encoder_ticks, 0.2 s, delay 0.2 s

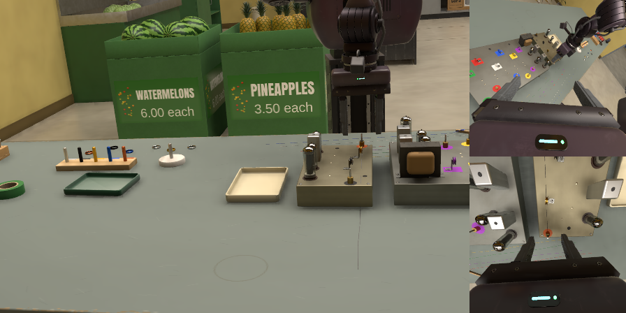R joints 109 19 -119 84 -69 20 -17, 538 -94 78, 0 0 -100, -14 -99 0, 54. L joints 86 73 -69 101 -63 39 -91, 517 207 266, 19 -79 -59, -77 -49 41, 110. Torso joints 657. Camera 1713 -299 422, -95 -5 -31, -2 100 -9
3293,2259,698,3006,1258,2278,1850,54,3031,2876,1264,3203,1327,2489,1012,110,657

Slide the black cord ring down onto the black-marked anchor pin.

3277,2255,693,2999,1268,2267,1849,9,3031,2877,1264,3203,1327,2489,1012,110,657
